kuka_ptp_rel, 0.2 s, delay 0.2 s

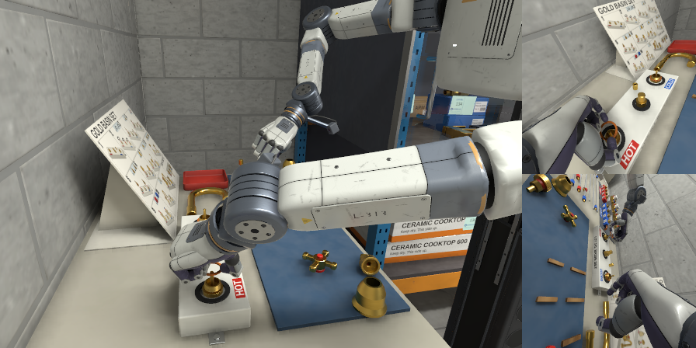R joints 83 59 -127 117 -8 -29 59, 497 -211 127, 45 -14 -88, 51 85 12, 27, tips 15 18 124, 15 76 125, 6 43 74, -10 40 66, -21 39 60. L joints 54 28 -68 56 93 -42 -15, 656 127 80, -19 -32 -93, -87 50 0, 18, tips 16 -23 106, 17 -69 108, 7 -44 68, -10 -41 60, -22 -40 55. Torso joints 901. Base. Camera 680 586 416, -20 -92 -35, -98 21 2

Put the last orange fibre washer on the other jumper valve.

R: PTP_REL {A1 -3.38, A2 0.43, A3 0.98, A4 1.71, A5 -5.17, A6 -2.24, A7 -0.57}
R: GRIP(26.7)
L: PTP_REL {A1 0.29, A2 -0.78, A3 -0.03, A4 -1.57, A5 0.36, A6 -0.99, A7 -0.39}
L: GRIP(15.4)
